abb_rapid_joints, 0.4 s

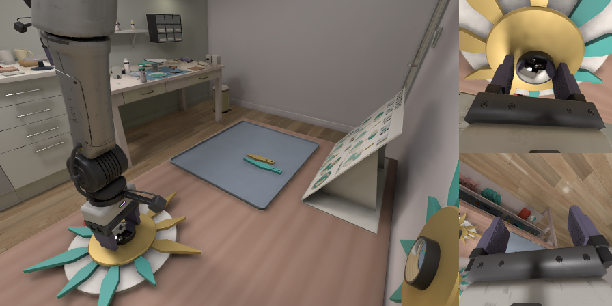R joints 72 22 -93 83 -105 78 -117, 553 -81 319, 0 0 -100, 0 -100 0, 94. L joints 63 48 -146 73 86 -12 -173, 335 482 45, 0 0 -100, 53 85 0, 62. Torso joints 701. Base. Camera 188 863 451, -21 -83 -52, -97 23 2
T_ROB_R: MoveAbsJ [72.1,22.4,-93.3,82.9,-105.4,78.1,-117.4], vmax, fine, tool0;
T_ROB_R: g_MoveTo 94.0;
T_ROB_L: MoveAbsJ [63.0,48.1,-146.1,72.9,85.7,-12.2,-173.2], vmax, fine, tool0;
T_ROB_L: g_MoveTo 61.7;
Set_torso [701.0];
Set_base [0.0,0.0,0.0];

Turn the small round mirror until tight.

T_ROB_R: MoveAbsJ [72.1,22.4,-93.3,83.0,-105.4,78.2,-117.3], vmax, fine, tool0;
T_ROB_L: MoveAbsJ [59.9,50.7,-139.1,73.0,81.5,-16.0,-166.8], vmax, fine, tool0;
T_ROB_L: g_MoveTo 65.7;
Set_base [0.0,-0.1,0.0];
